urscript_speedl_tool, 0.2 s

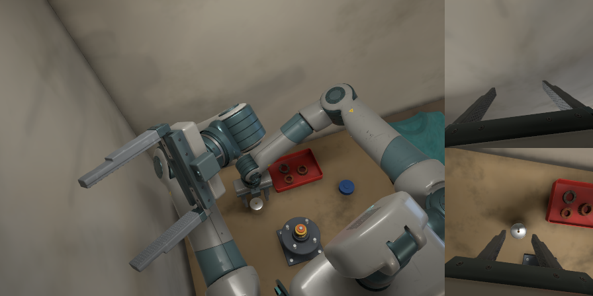R -80 1280 556, 0 100 0, 97 0 26, 71. L -213 433 169, -62 -30 -73, 25 80 -55, 128. Camera 1379, -14 84 53, 99 16 0

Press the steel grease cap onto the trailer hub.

speedl(in_tool([0.004, -0.005, 0.013, 0.00, 0.00, 0.00]), a=5) # right
rq_move(114) # right
speedl(in_tool([0.000, 0.000, 0.000, 0.00, 0.00, 0.00]), a=5) # left
rq_move(0) # left
